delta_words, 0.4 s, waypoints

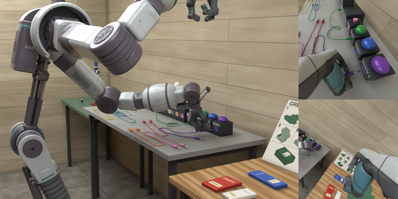R 194 -39 1394, 0 100 0, 89 0 46, 10, tips 24 37 133, 26 80 135, 9 54 93. L 303 521 1956, 56 82 -13, 45 -43 -78, 0, tips 25 -44 133, 27 -72 135, 9 -56 78. Base. Camera 553, 0 17 98, 100 1 0

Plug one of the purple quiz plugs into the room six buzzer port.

R right 0 close 1t500500500i500500500m500500500 L right 1 down 1 away 1 ccw 1t501497498i501504497m500500500 B500500500
